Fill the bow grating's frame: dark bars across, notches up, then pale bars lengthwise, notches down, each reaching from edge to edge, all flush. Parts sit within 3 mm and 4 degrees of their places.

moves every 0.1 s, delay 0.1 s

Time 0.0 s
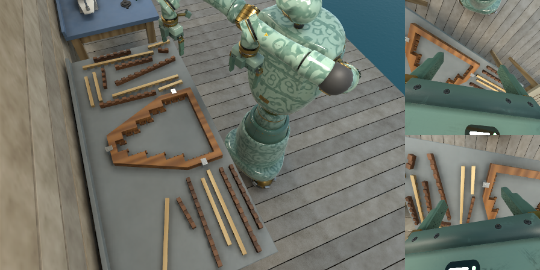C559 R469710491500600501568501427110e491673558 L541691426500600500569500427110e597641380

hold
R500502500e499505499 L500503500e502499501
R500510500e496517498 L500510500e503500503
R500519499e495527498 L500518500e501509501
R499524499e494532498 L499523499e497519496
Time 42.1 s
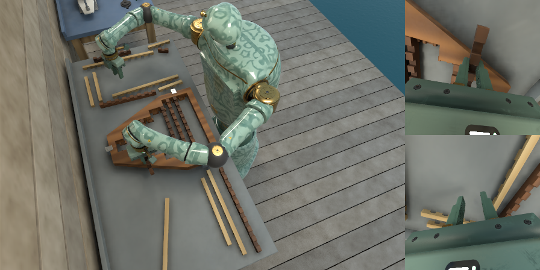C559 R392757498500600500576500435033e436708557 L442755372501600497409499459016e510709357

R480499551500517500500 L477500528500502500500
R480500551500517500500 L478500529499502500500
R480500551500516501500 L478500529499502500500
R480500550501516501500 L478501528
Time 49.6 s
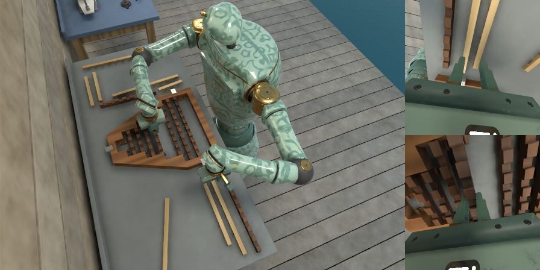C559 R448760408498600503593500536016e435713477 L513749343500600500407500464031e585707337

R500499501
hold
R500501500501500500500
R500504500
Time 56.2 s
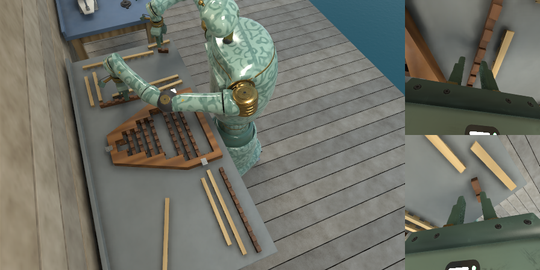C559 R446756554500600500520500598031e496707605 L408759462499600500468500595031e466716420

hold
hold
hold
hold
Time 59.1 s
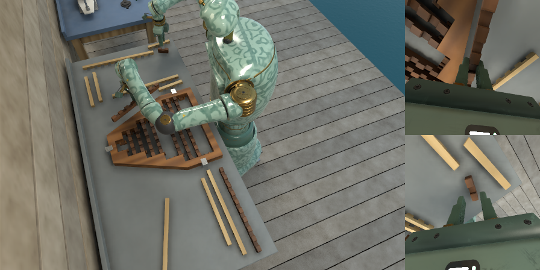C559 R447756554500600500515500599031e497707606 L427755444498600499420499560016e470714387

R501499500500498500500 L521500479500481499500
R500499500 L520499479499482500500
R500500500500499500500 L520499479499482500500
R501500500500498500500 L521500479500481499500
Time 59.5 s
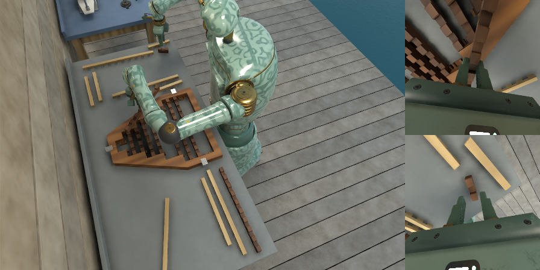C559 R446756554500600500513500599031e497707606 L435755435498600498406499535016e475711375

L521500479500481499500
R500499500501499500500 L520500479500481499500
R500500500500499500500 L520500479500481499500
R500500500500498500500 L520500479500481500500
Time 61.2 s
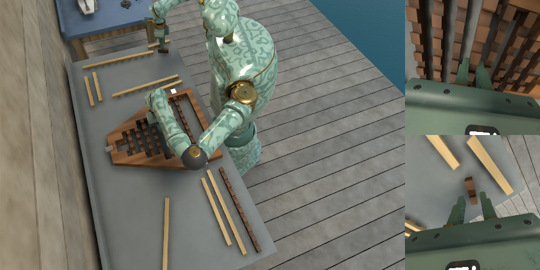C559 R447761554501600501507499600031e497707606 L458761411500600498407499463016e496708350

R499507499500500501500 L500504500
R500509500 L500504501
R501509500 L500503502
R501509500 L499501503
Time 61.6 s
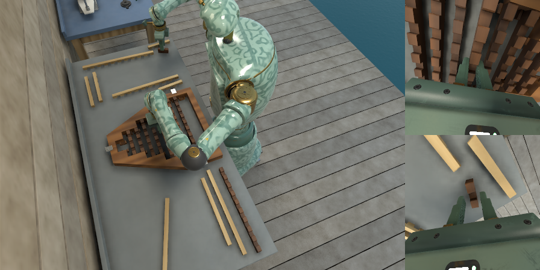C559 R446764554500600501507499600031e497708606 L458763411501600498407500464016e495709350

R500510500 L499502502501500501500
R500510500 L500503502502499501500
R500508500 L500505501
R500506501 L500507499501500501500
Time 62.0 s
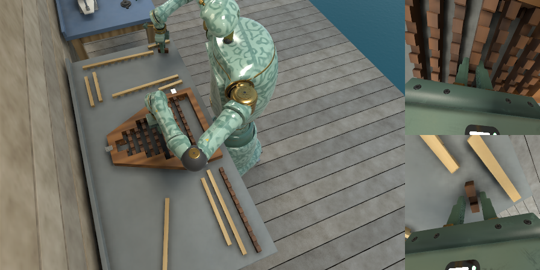C559 R446769554500600501507499600031e497709605 L458764411500600500407500463016e496711350

R500504501 L501509499
L501509500
L501509500
L500508500
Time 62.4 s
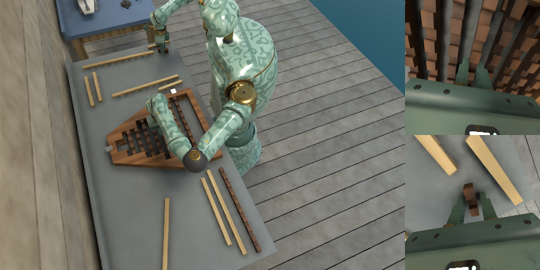C559 R446770554500600501507499600031e497709605 L458768411499600501407500464016e497714350

L500505500
hold
hold
hold
hold
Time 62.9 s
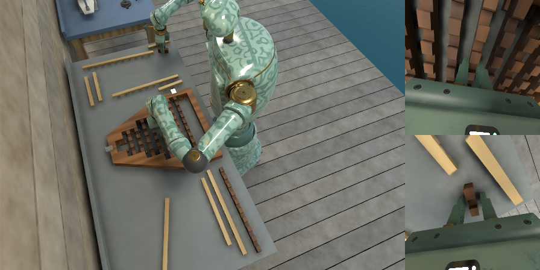C559 R446770554500600501507499600031e497709605 L458769411499600500407500464016e497714350

R500499499500500500470 L501502500501500500516
hold
hold
L500500500500500500500
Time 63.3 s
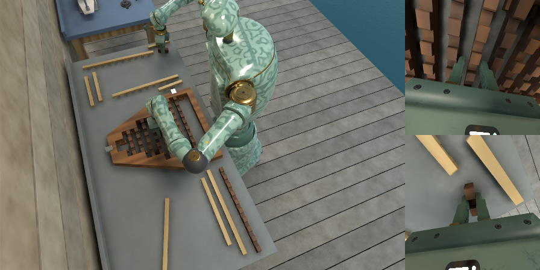C559 R446770554500600501507499600016e497709605 L458770411500600501407500464032e497715350

R501492501 L500492500
R501480501 L501479500
R499472497500502500500 L501472498500501500500
R495470492500505500500 L502472494500502500500
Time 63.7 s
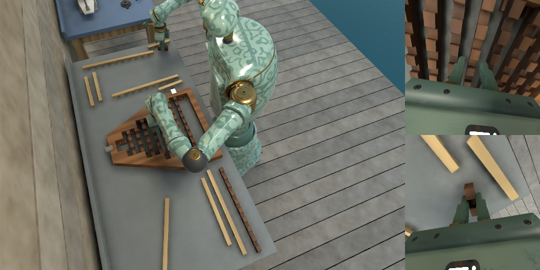C559 R446763554500600501508499600016e497708605 L458762411500600501407500464032e497710349

R489475485500510500500 L502480488500503500500
R483483476500515501500 L503491482500504500500
R479491470500518501500 L504498477500505500500
R478497468501518501500 L504500476500506500500
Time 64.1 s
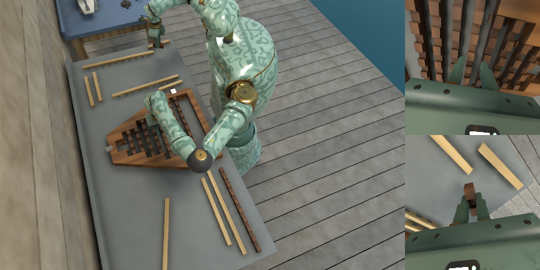C559 R439755544499600501529500596016e483716599 L459757404499600501405500470032e503707345

R479499469501519501500 L504500477500506500500
R479499469500519501500 L504500477500506500500
R479499469500519502500 L504500476499506500500
R479500469500519502500 L504500476499506500500
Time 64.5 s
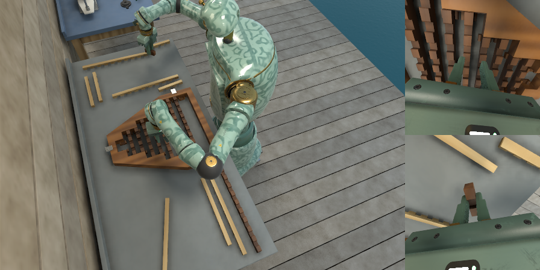C559 R429754530498600502555499584016e468719588 L460757393500600501402500479032e511708341

R479500469500519501500 L504499477500506500500
R479499470501519501500 L504499477500506500500
R478499470501519502500 L504500476500505500500
R479499469500518502500 L504500477500505500500
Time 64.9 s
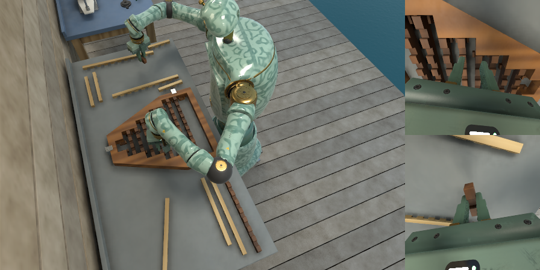C559 R419754517497600505577499564016e456718575 L462757382500600501401500488032e519709338

R479499469500518501500 L504499477499506500500
R479499470501519501500 L504499477499506500500
R479500470501519501500 L504500477500506500500
R479500469500519501500 L504500477500506500500
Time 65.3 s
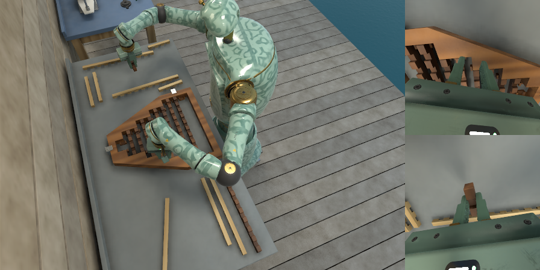C559 R410754503498600507592499540016e447715560 L463757372500600500400500497032e526710336

R479499469500519501500 L504499477500506500500
R479499470501519501500 L504499477499506500500
R479500470501518501500 L504500477499505500500
R479500469501518501500 L504500477500505500500
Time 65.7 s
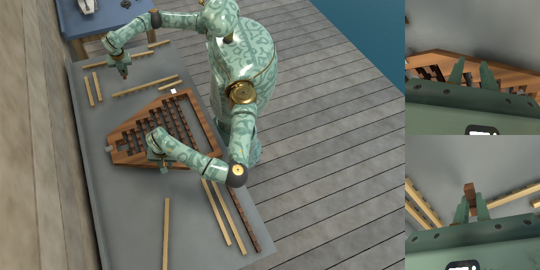C559 R400754489500600510599499512016e442711542 L465757362500600500400500506032e532710335

R480501471500518501500 L504501478500505500500
R483502474500516501500 L504502481500505500500
R486504480500512501500 L503503485500504500500
R491505487500508501500 L502504490500503500500
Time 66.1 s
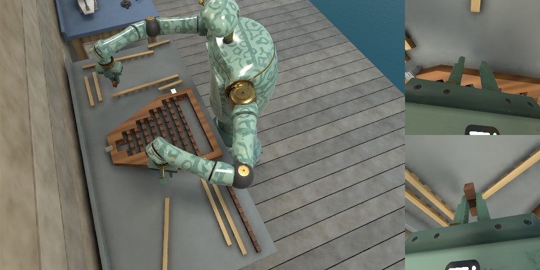C559 R392755478502599511599500488016e442709524 L466758353500600500401500513032e536710334

R495505494500504500500 L501504495
hold
hold
R501499500
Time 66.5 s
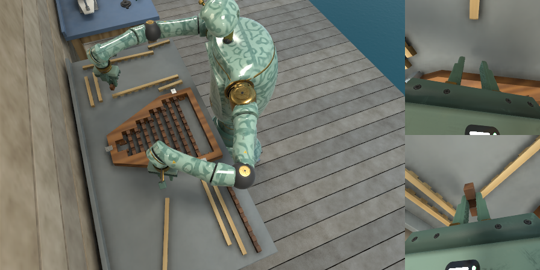C559 R391757476502599511599500485016e442709520 L466760352500600500401500515032e536710334

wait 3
L501500501
hold
L500499501
L500499501
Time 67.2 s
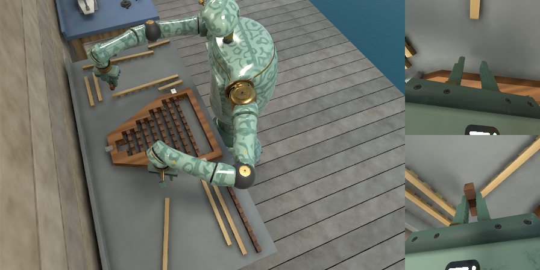C559 R391756476502599511599500485016e442709520 L466760352500600500401500515032e536710334

hold
B500500501
B500500508
B500500520
B500500534
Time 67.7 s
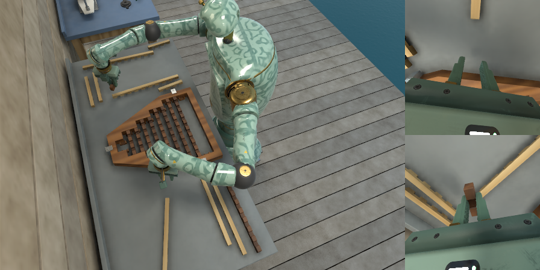C559 R391757474502599511599500486016e441709517 L468760351500600500401500513032e540710334

B500500547
B501500558
B501500565
B500500570
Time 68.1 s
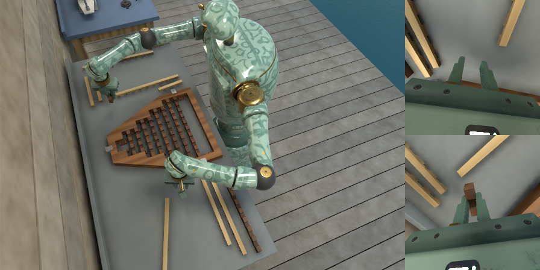C559 R393756448500599511600500502016e435709497 L488760339500600500400500497032e564710333

B500501571
B500501570
B500500564
R500500501 L500499501499500500500 B501500556
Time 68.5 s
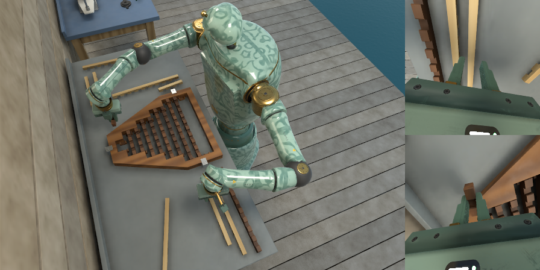C559 R403756414498599511597500523016e434709471 L519760327500600500403500476032e594710339

B501500546
B500500534
B500500520
hold
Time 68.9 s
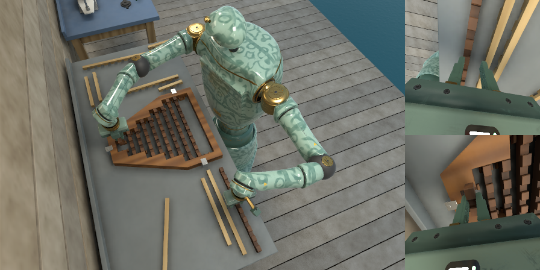C559 R412757395496599511593500536016e435709458 L538760324500600499407500464032e609710344

R499500501499500500500
hold
R501499500
L501500500
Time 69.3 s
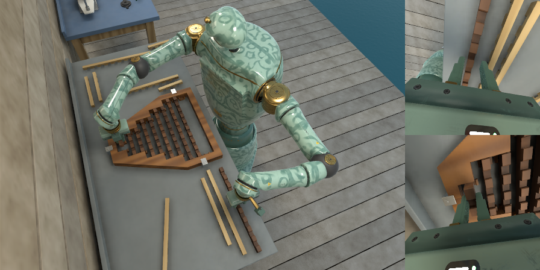C559 R412757395496599510593500536016e434709459 L539759324500600499407500464032e609710344

hold
hold
R501506500 L501502500
R502512499501499500500 L501505500
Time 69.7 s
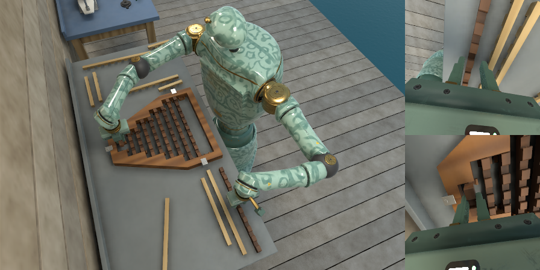C559 R412758395496599510593500536016e434710459 L539760324500600499407500464032e609710344

R502511499 L501508500
R501507500 L502510499
R500505501 L501511500
R500505501 L500511501
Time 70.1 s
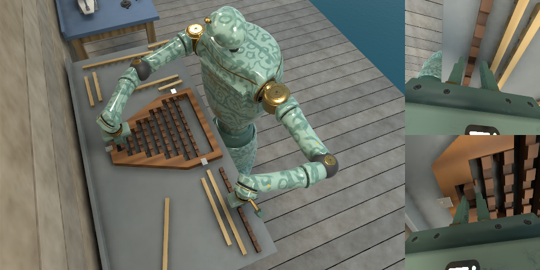C559 R413762394496599511593500537016e435712458 L539764324500600499407500464032e609711344

R501503499 L500512501
R501501497499500500500 L500511500
R501501498497500499500 L501510500
R501502500494500498500 L500508500
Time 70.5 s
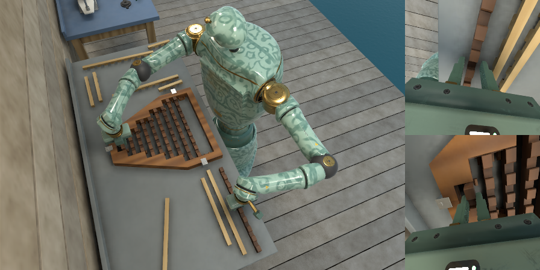C559 R413763394496600509593500537016e435713458 L539770324500600499407500464032e609712344

R501505501493500497500 L500504500
R500507501495500498500
R500508501497500499500
R500509501
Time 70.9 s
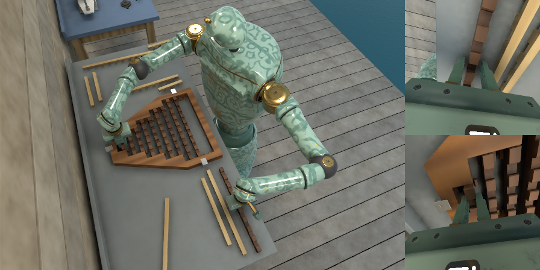C559 R413766394499600501593500537016e432716463 L539771324500600499407500464032e609713344

R500508501
R500507501
R500505501
hold
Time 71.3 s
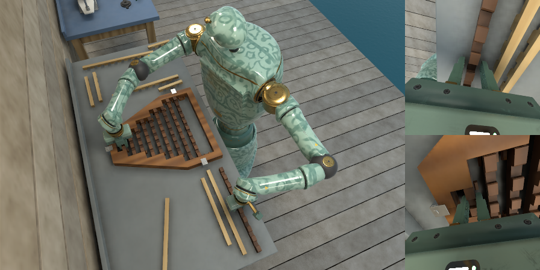C559 R413769394499600501593500537016e432718463 L539771324500600499407500464032e609713344

hold
R500501501500500500517 L500500501500500500468
hold
hold
hold
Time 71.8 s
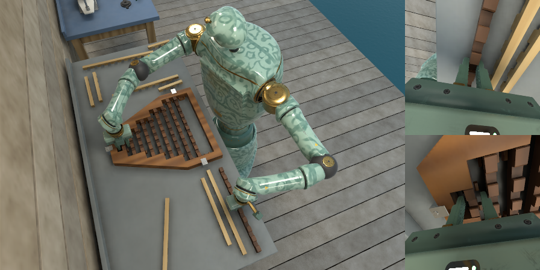C559 R412770394500600501593500537033e432718464 L539771324500600499407500464016e609713344

R500497500 L501497500
R500485500 L500486500
R500474502 L499473502
R496470508 L497469509
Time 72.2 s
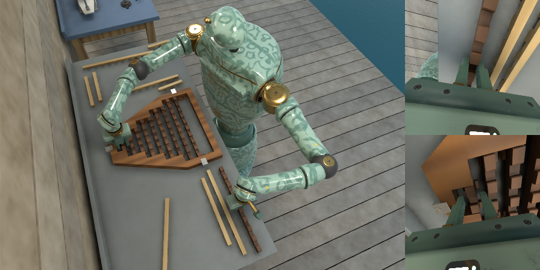C559 R412764394499600501593500537033e431715464 L539765324500600499407499464016e609711344

R491474515 L493472518
R483485525 L485479532
R476496534 L479486543
R473500538 L477493548
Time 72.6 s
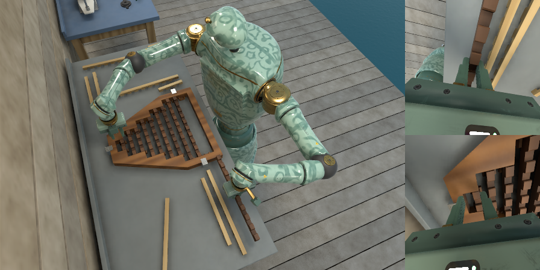C559 R405757405499600501593500537033e426712473 L533756337500600499407499463016e605710342

R473500538 L477498549
R474499537 L478500548500500500500
R474499537 L478500548
R473500538 L477500549
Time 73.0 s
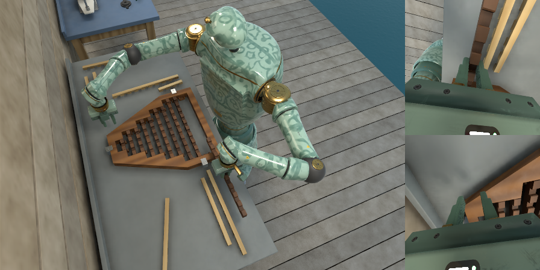C559 R393757421500600501593500537033e421713487 L523755358500600498407499463016e592710338

R473500538 L477499549
R474499537 L477499549
R474499537 L477499549
R473500537 L477500549
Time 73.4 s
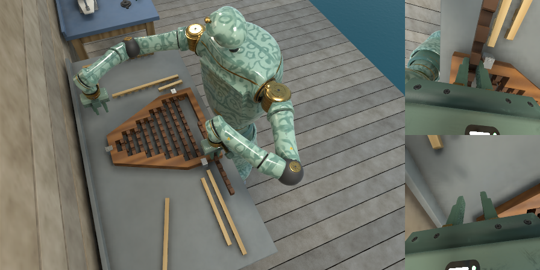C559 R382757438500600501593500537033e419714498 L513755380500600499407500463016e571707337

R473500538 L478500549500500500500
R474499538 L478499548
R474499537 L477499549
R473500537 L477500549
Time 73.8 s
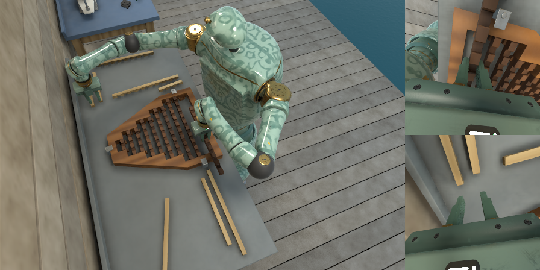C559 R370757455500600501593500537033e418714506 L504755401501600498407500463016e545703343

R474501536 L477500548
R477503533 L479504544e456501528
R480505529 L482507537e464506527
R486507520 L488510526e476508519
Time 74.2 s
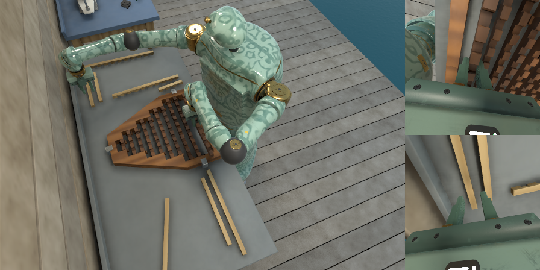C559 R359758470501600501593499537033e419714509 L495757420501600498407500463016e526702356

R492508511 L493511516e486509512
R496504505 L496507508e494507505
Le498503502
R501499500
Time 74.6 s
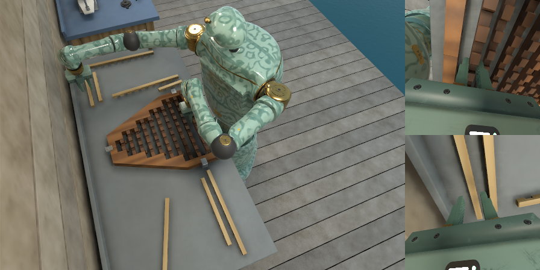C559 R357761473500600501593499537033e419714509 L493760425500600499407500463016e522704359

hold
hold
hold
R501501500 L501503501
R501504500 L502506501
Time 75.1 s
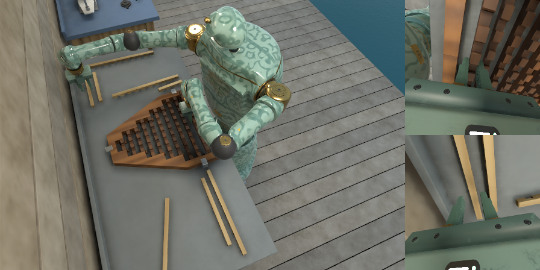C559 R357761473500600501593499537033e419715509 L493760425500600499407500463016e522705359

R501507500 L501506501500501500500
R502508500 L500504500
R502508500 L500502502
R501509500 L500501503
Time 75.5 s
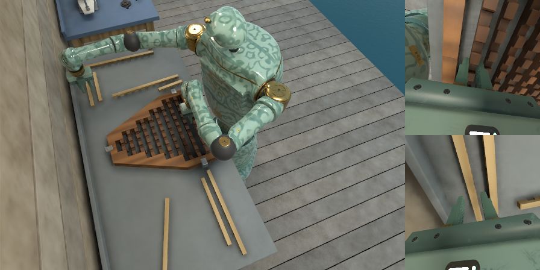C559 R357764472500600501593499537033e419717510 L493763425500600499407500464016e521707359

R500510500 L500502503
R500509501 L500504502501500500500
R500507501 L500506501502500500500
R500506501 L500507501
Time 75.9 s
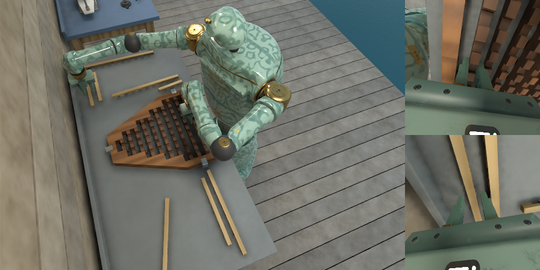C559 R358768472500600501593499537033e419718510 L493764425500600500407500464016e522709358

L501509501
R500501501 L501510501
L500509500
L500507500
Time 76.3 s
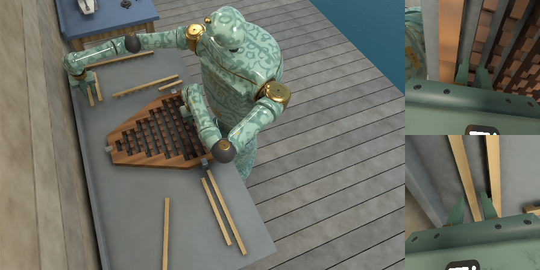C559 R357770473500600501593499537033e419719510 L493768425500600501407500464016e522712358

L500505500
hold
hold
hold
R501500500500500500468 L500502501501500500512
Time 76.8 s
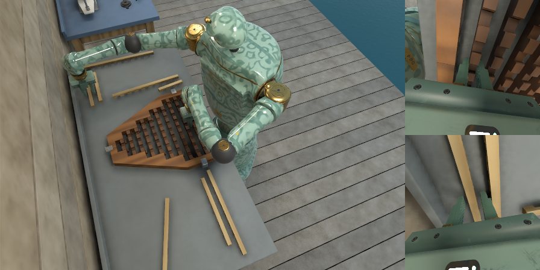C559 R357770473500600501593499537033e419719510 L493770425500600500407500464016e522713359

hold
R500499500
L501499500500500501500
R500492500 L501492500
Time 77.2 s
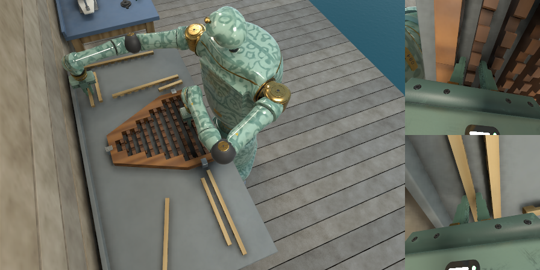C559 R357770473500600501593499537015e419719510 L493770425500600501407500464028e522714359

R501479500 L501479500
R505470500500498500500 L502471497e503479497
R512469498500495500500 L504471491e508480493
R523475495500491500500 L507479480e517486486
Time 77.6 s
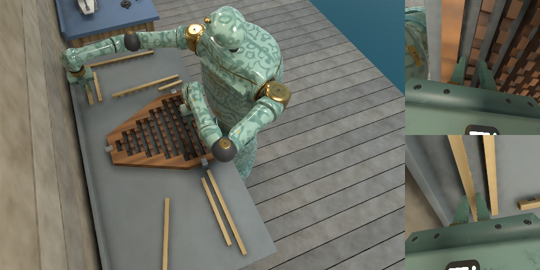C559 R359760472500600501592500539015e419715512 L493761424499600501407500464028e524705357

R536483492500486499500 L511490469e527496479
R544491491501483499500 L513497463
R546497491501482499500 L514500461
R546500490500482499500 L513500461
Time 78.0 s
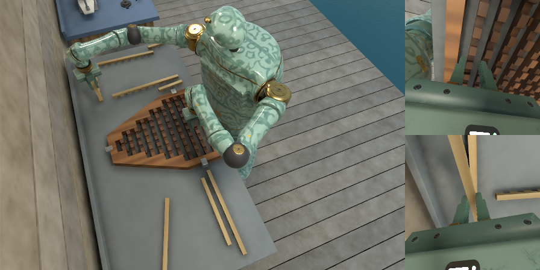C559 R374754468499600501582500558015e420715523 L498757410499600501407500463028e538705347

R546500490500482499500 L513500461
R546500490500482499500 L513500461
R546500490500482499500 L513500462
R545500490500482499500 L513500462e536507491
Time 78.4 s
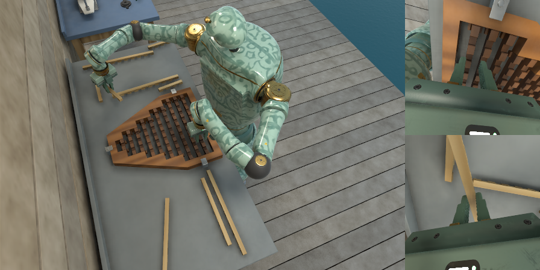C559 R394754464498600501563500578015e422715529 L503757393499600501407500464028e556707339

R545500490500482499500 L513500461e536507493
R546500490501482499500 L513499461e536505495
R546500490501482499500 L513499461499500500500
R545500490500482500500 L513500462
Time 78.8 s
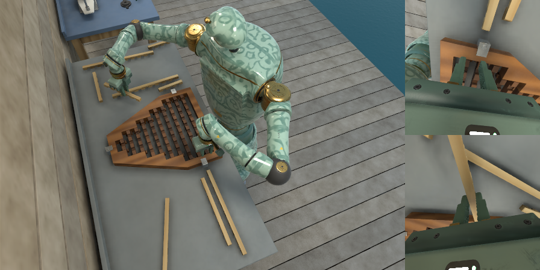C559 R413754459498600501540500592015e422715528 L509757375499600501407500464028e572710337

R545501490500482500500 L513500462
R545500490500482499500 L513499462
R545500490500482499500 L513500462
R545500490500482500500 L512500462
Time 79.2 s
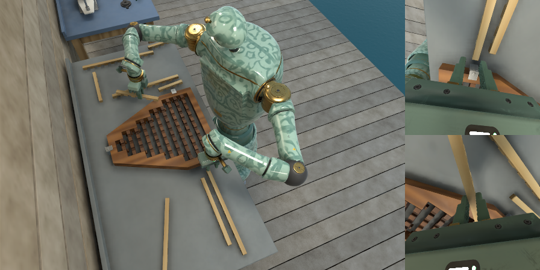C559 R432754454497600501513500599015e420715522 L514757358499600501407500464028e585711337

R545500490500482500500 L513499462
R545500490500482499500 L513499462
R544500490500482499500 L513500461
R541503490500483500500 L512502464
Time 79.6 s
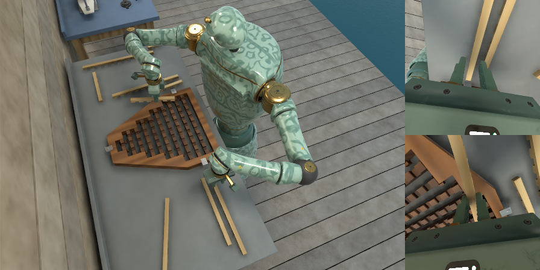C559 R452754450497600500486500599015e419715509 L520757340499600500407500464028e593711339

R538506491500485500500 L511505468
R529509494500488499500 L508507475
R519511496500492499500 L505509484
R510509499 L502507492
